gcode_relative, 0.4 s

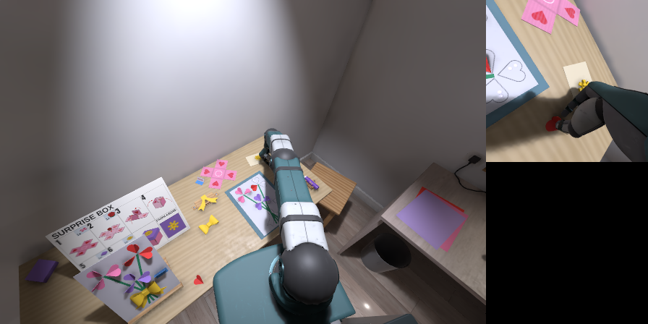R 681 -207 29, -37 -38 -85, 75 42 -51, 3, tips 15 34 125, 16 60 126, 6 44 74. Base. Camera 13 152 962, 61 -17 -78, -28 -96 0

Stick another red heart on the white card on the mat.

G91 G1 X-2.2 Y-2.4 Z-9.2 A0.0 B0.2 C0.3 S2.5
